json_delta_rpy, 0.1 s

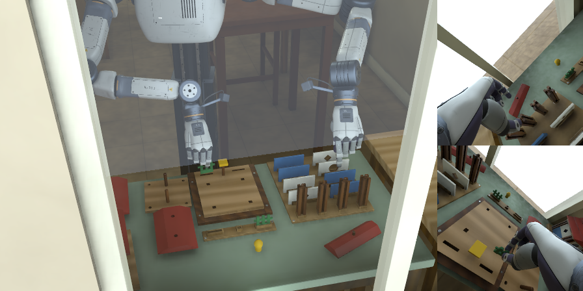R 438 93 90, -5 -1 -100, 96 29 -5, 0, tips 17 37 125, 18 55 124, 6 43 71, -10 40 63, -21 39 58. L 546 471 200, 0 0 -100, -100 0 0, 32, tips 15 -14 124, 15 -79 125, 6 -44 75, -10 -40 66, -21 -39 59. Base. Camera 1729 257 1066, -81 -8 -57, -6 100 -4

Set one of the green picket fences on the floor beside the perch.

{"right": {"position": {"x": -8.0, "y": -1.2, "z": -6.7}, "rotation": {"roll": -0.1, "pitch": 0.3, "yaw": 0.2}}}
